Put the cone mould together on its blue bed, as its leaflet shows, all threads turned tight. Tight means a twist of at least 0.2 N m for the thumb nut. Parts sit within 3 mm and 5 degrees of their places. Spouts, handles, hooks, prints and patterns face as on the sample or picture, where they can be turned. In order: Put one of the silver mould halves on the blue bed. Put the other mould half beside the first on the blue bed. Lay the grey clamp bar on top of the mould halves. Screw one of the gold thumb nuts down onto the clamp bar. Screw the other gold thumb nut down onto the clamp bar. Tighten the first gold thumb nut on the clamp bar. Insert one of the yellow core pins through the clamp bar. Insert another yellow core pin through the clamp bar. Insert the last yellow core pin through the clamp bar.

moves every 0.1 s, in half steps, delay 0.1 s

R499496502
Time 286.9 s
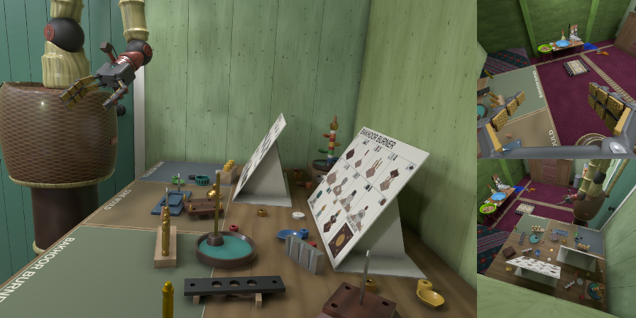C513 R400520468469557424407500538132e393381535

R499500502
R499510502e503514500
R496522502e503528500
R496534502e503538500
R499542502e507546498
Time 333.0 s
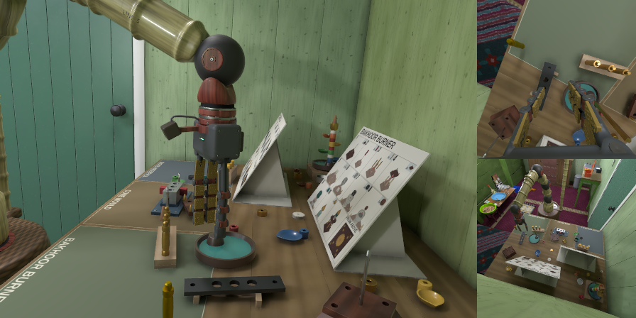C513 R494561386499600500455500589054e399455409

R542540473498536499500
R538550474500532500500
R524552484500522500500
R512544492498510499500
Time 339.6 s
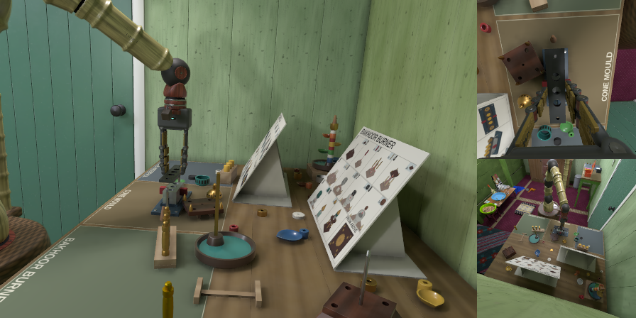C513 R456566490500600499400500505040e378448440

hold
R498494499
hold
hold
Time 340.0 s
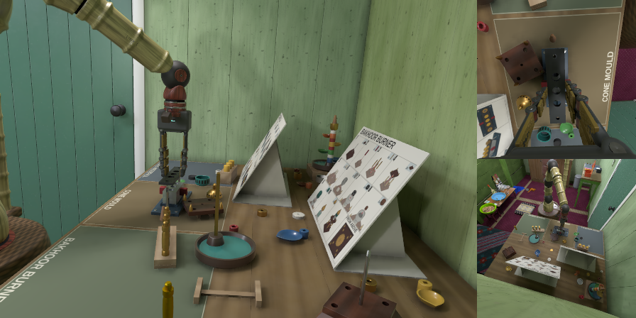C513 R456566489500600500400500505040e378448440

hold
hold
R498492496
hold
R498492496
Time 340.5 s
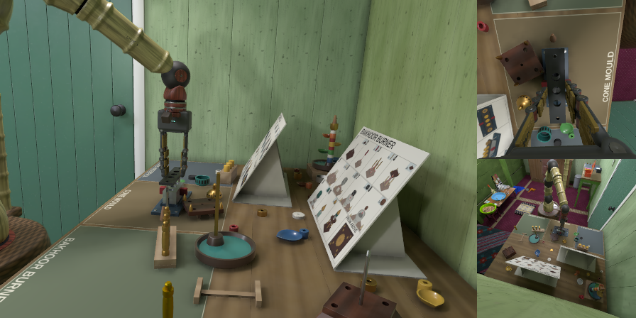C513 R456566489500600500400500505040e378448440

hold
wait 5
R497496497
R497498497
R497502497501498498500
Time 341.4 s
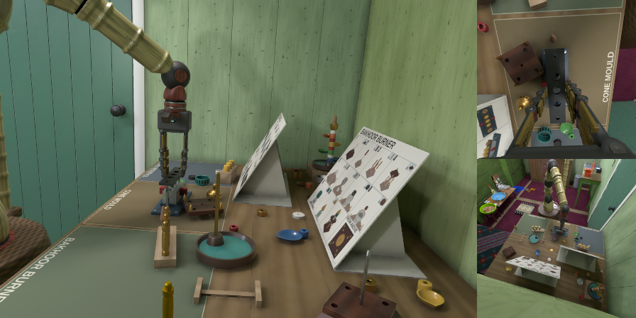C513 R456566489500600500400500505040e378448440

R498508499
R497512497
R497512497
R498506499
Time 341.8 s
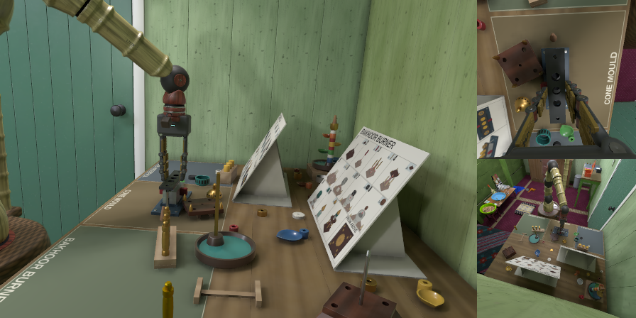C513 R456570489500600500400500505040e379448440

R498500499
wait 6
R497494497
hold
R497496497
R498496499
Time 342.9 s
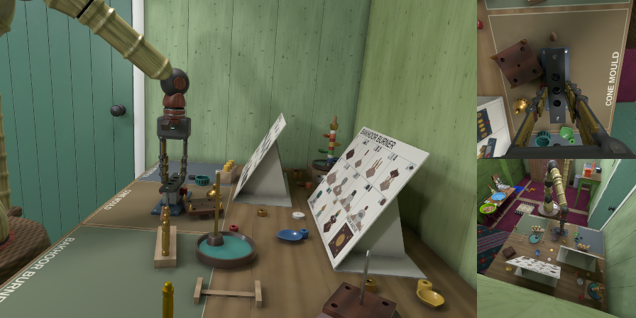C513 R456571489500600500400500505040e379448440

R498498499
R498498499
R498500499
R497502497
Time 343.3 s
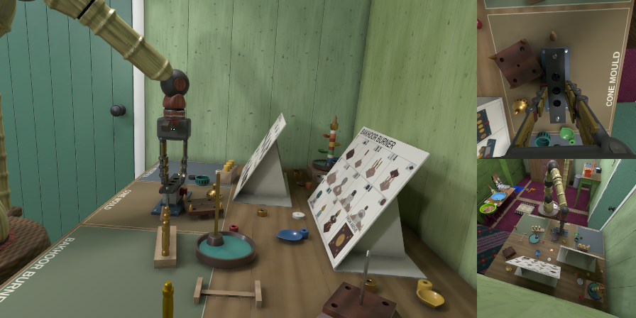C513 R456572489500600500400500505040e379449441

R497502497
R497500497
R498498499
hold
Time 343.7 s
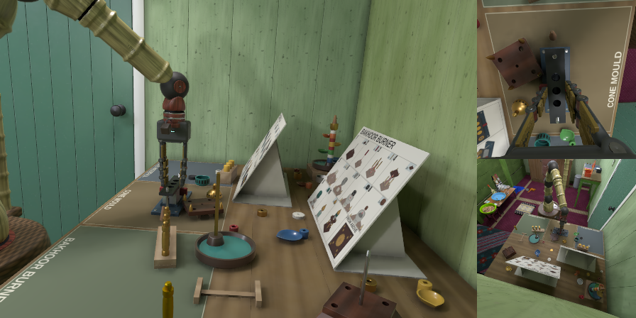C513 R456574489500600500400500505040e380449441

hold
hold
R497498497500500500510
R497498497500500500506
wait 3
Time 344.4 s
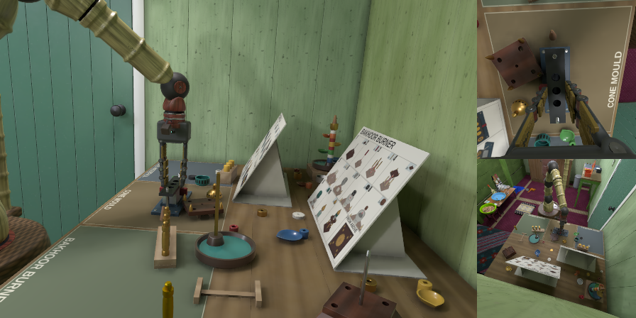C513 R456574489500600500400500505041e380449441

R498496499
hold
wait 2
R497494497
R498490499
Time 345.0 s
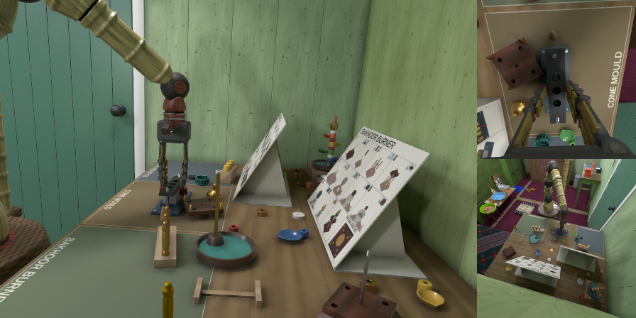C513 R456574489500600500400500505046e380449441

R501476498
R511462496500496500500
R535454490500486500500
R558458484502474501500
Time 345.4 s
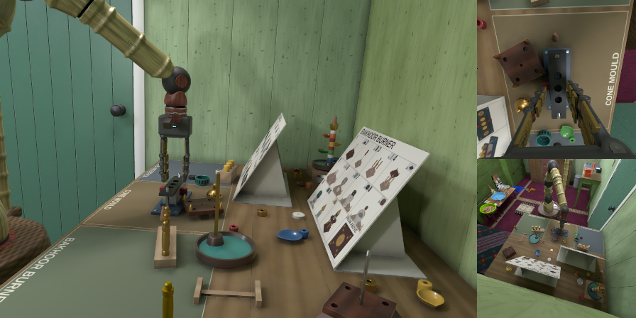C513 R458569489500600500400500502046e379448440

R577468481502466501500
R583478479500464500500
R586484479500462497500
R586490479500462497500
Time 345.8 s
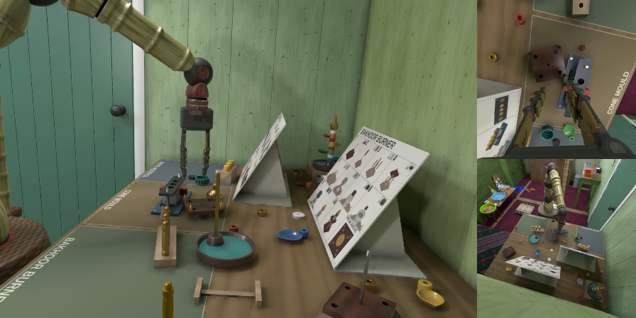C513 R474563485499600500402499478046e388451441

R583496479501462498500
R585500480501464498500
R586504479500464497500
R586508479500462497500
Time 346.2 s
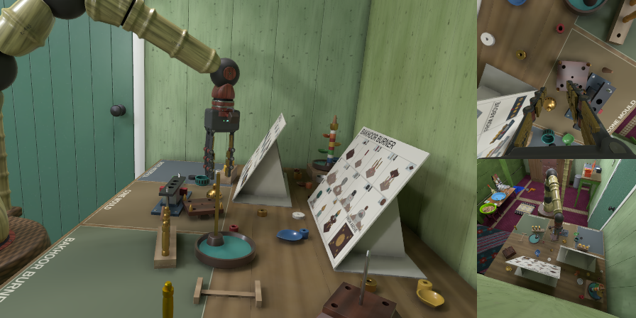C513 R495563480499600500414499449046e404458443

R583512479500462500500
R583518479501462498500
R581526479500464497500
R574532481500464497500
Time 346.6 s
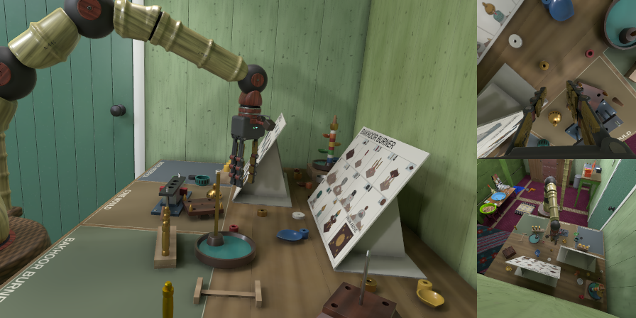C513 R514568476499600500432499427046e418468444

R560542485500468497500
R544548488501474498500
R523540491501486498500
R507526495500494497500
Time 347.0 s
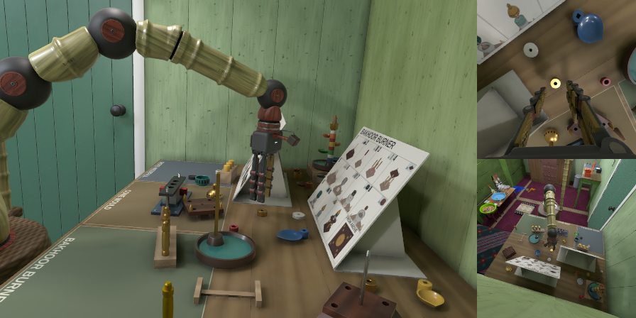C513 R524576474498600500446499416046e427476445

R498512499
hold
hold
hold
hold
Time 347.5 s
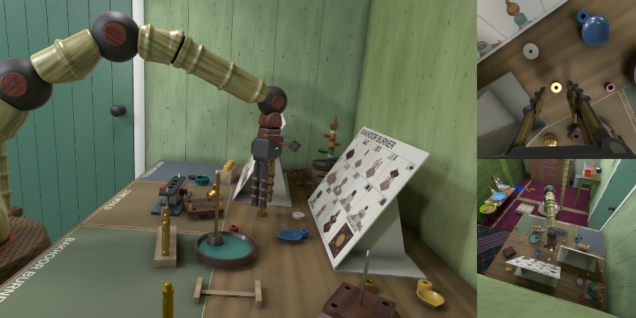C513 R524580474500600500447499415046e428478445

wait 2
R496504499
R496514499
R496528499503500500500
R497534500503500500471
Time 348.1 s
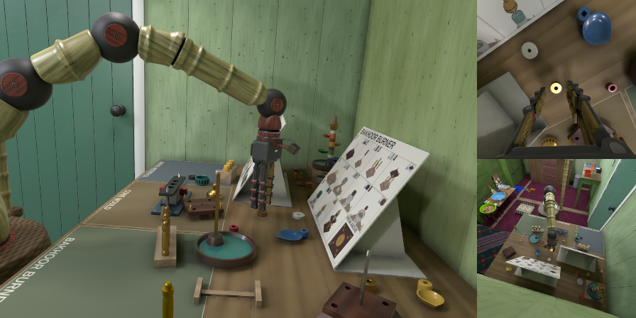C513 R524582474500600500447500415046e428478445

R498528499
R498514499
hold
hold
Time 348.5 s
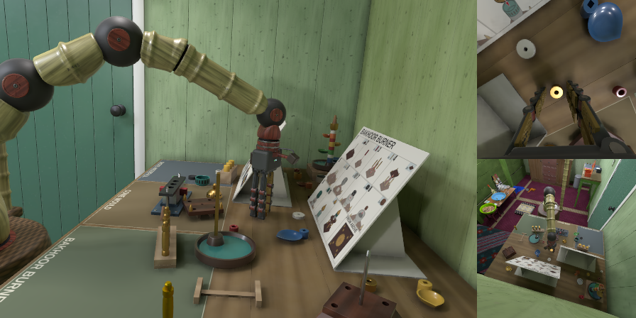C513 R524588474499600501447500415046e430480445

hold
hold
hold
hold
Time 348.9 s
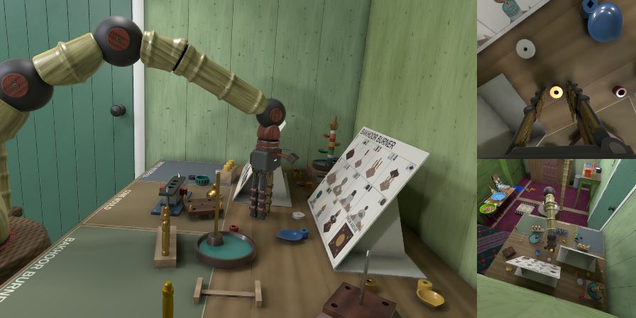C513 R524588474500600501447500415037e430480445

hold
hold
hold
R496490499
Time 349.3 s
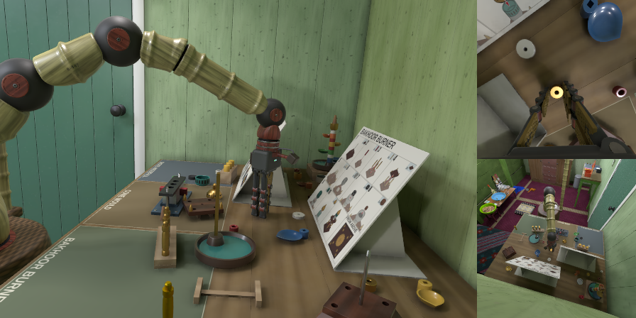C513 R524588474500600501447500415028e430480445

R496474499
R491456498500496500500
R474438496500490500500
R453426497500484500500
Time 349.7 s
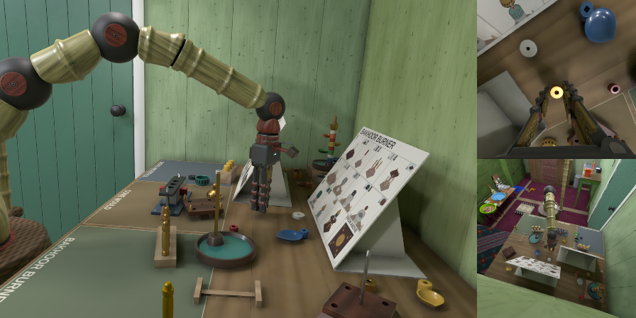C513 R522580474499600501450500413027e426476445

R433424495500478500500
R417434492500476500500
R407450492500474500500
R403458494499474502500
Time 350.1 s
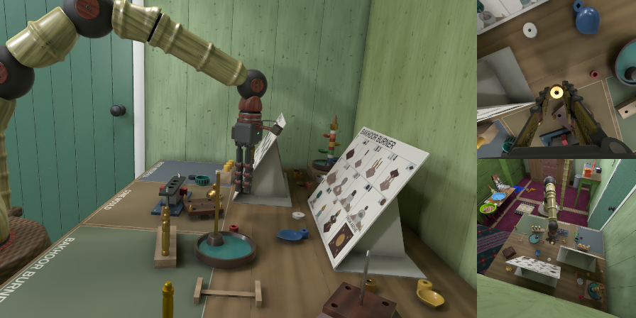C513 R506567473501600501465501406027e410462441

R399464495500476503500
R396470493500476503500
R394476491500476503500
R394480491500474503500
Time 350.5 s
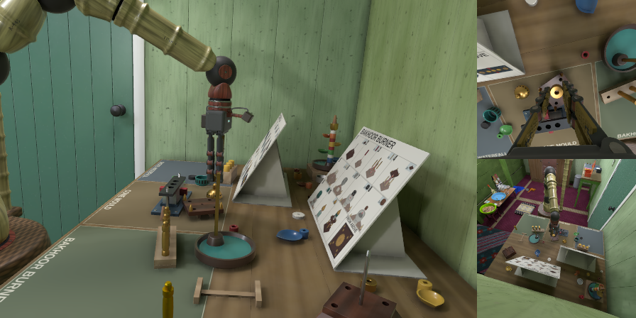C513 R487562472501600501480501402027e397454439

R395488494500474503500
R396494493499476502500
R403504494499478502500
R414512493500482503500
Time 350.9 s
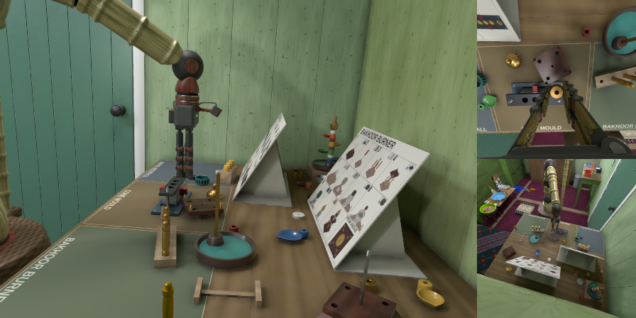C513 R465560471501600500498500400027e379447434

R443520496500488503500
R471522497
R490516499
hold
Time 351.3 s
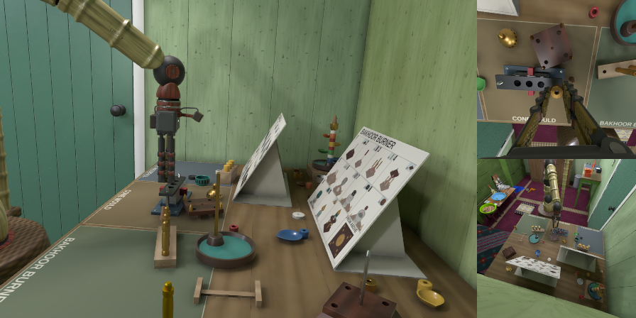C513 R455565470499600500506500400027e372446432

R497498497
R497496497501500498500
hold
hold
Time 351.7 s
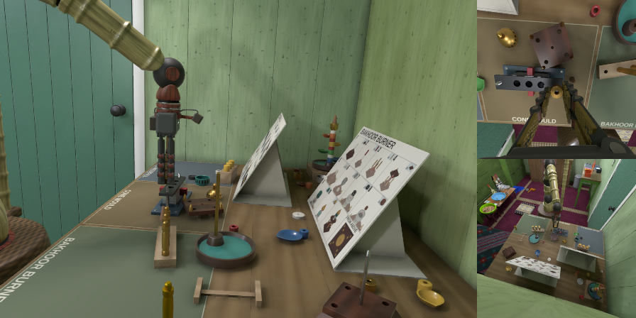C513 R455565470500600500506501400027e372446432

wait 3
R497498497
R497500497
R497504497
R500510497498500499500
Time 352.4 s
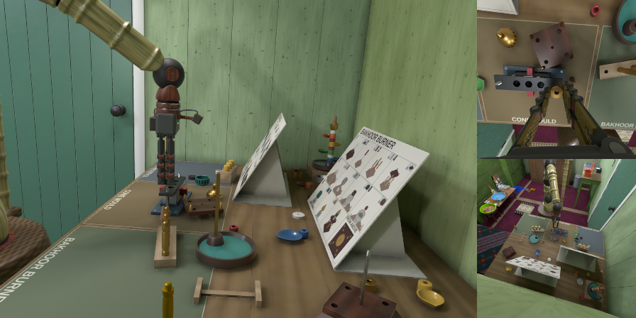C513 R455566470500600500506500400027e372446432

R500512497
R498512499
R496512499
R496510499
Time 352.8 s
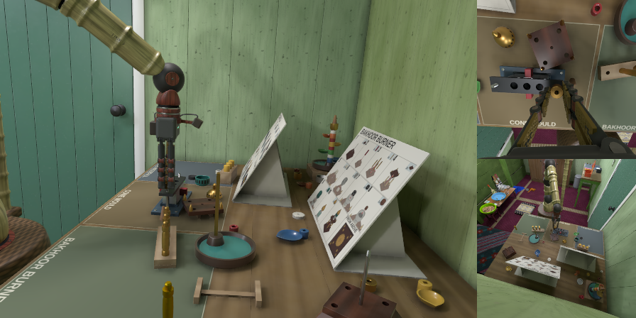C513 R455569470500600500506500400027e373446432

R498508499
R498502499
hold
R497498497
hold
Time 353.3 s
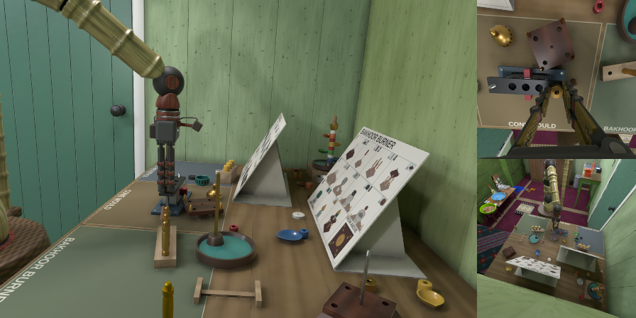C513 R455571470500600500506500400027e374447433

hold
R497498497501544498500
R498498496501590498500
R498498496500610500500
R498498496500612500500
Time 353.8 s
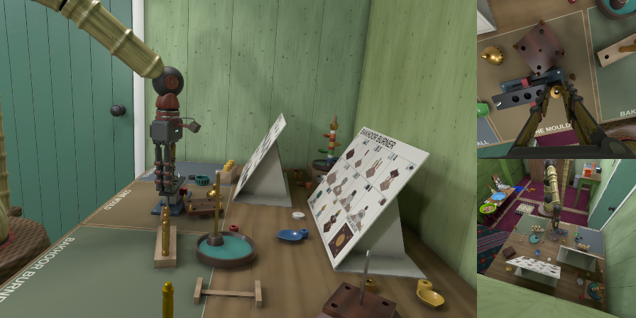C513 R455571470500600500465500406027e374447433

R498498496501612498500
R498498496500610500500
R498498496500610500500
R498498496500612497500
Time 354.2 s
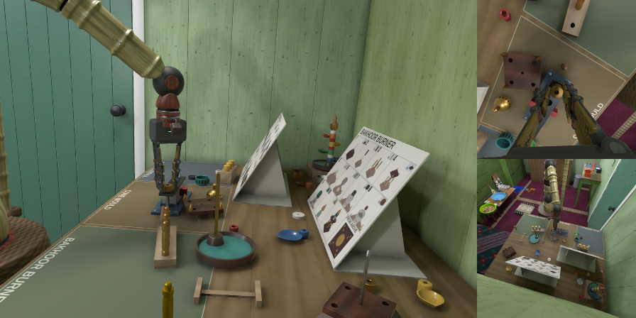C513 R455571470500600500408500460027e374447433

R498498496500612497500
R497498497500612497500
R497498497498612499500
R497498497498612499500
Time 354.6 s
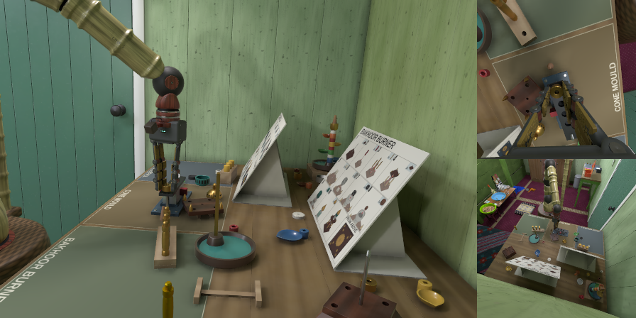C513 R455571470500600500413500549027e374447433

R497498497500612497500
R497498497498610499500
R497498497498610499500
R497498497498610499500
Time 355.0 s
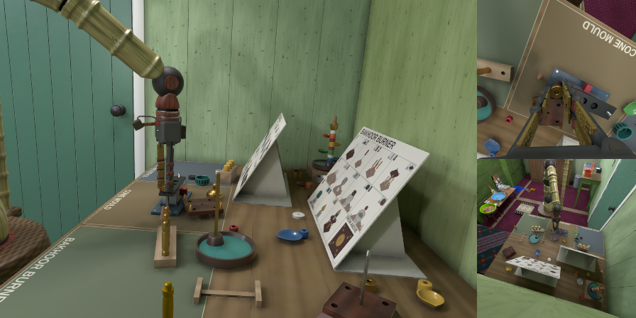C513 R455571470501600500475500597027e373447433

R497498497498612499500
R497498497498612499500
R497498497500610500500
R497498497500610500500
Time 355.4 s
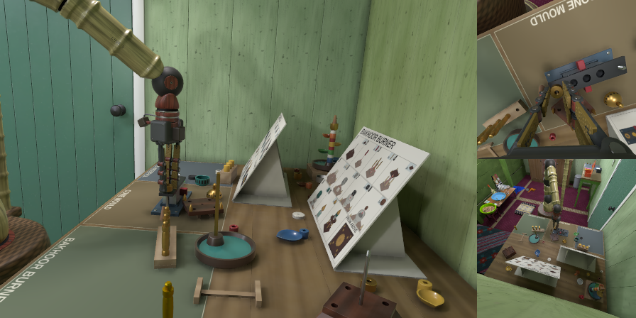C513 R455571470501600500545500589027e373447433

R497498497500610500500
R497498497500612500500
R497498497500612500500
R498498499500610500500
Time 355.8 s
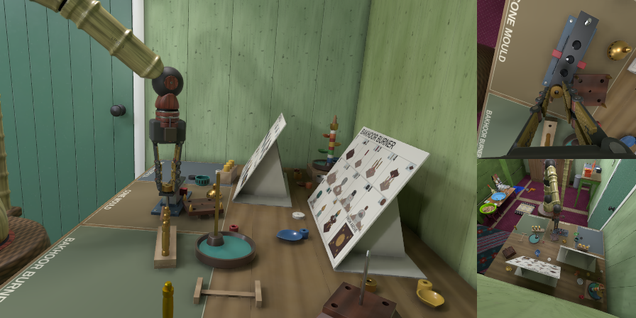C513 R455571470500600500596500529027e373447433

R498498499500610500500
R498500499500610500511
R498500499500612500500
R498500499500604500500
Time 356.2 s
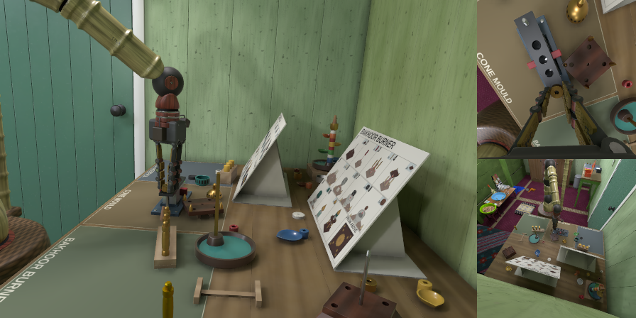C513 R455571470500600500587500451027e374447433

R497500497500566500500
R498498499
hold
hold
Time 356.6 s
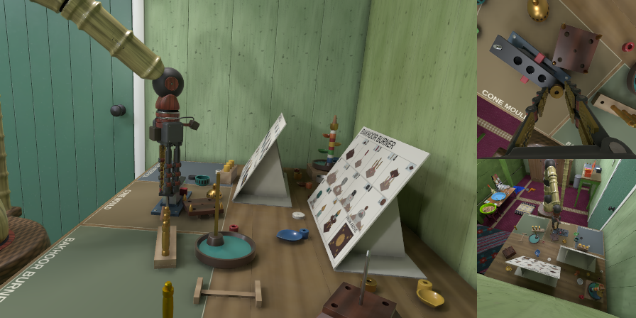C513 R455571470500600500562500421039e374447433

hold
hold
R497496497500454500500
R497496497500408500500
R497496497500388500500
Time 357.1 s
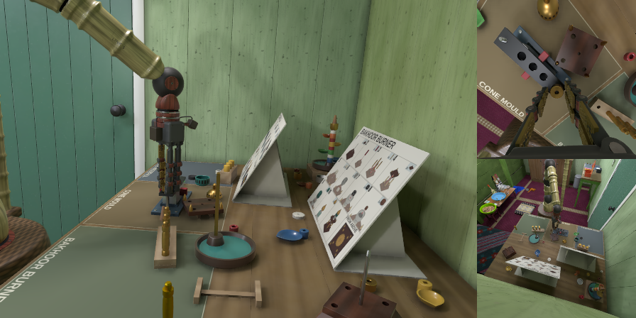C513 R455571470500600500578500437039e374447433

R498498499500388500500
R498498499500388500500
R497496497500386500500
R498496496500386500500
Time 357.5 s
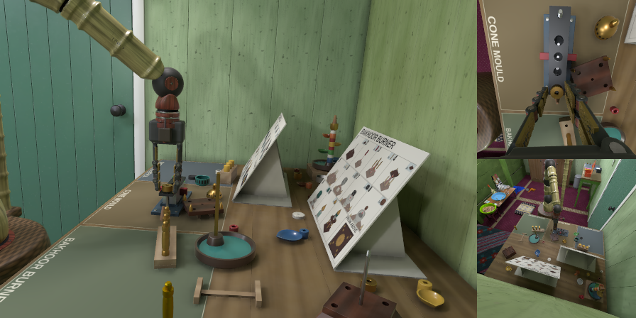C513 R455572470500600499599500514039e374447433

R498496496500386500500
R500496497500386500500
R498496499500386500500
R498498499500388500500
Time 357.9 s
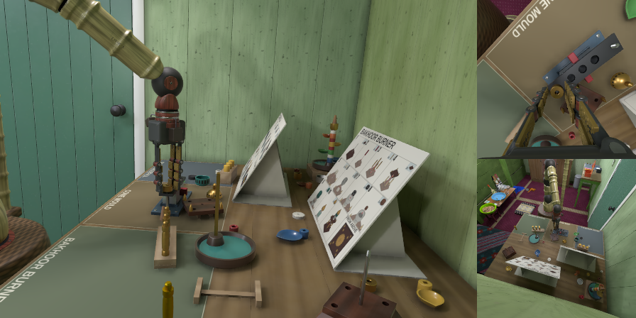C513 R455571470501600499547500588039e373447433

R497498497500388500500
R498496496499386502500
R500496497499386502500
R500496500500386500500
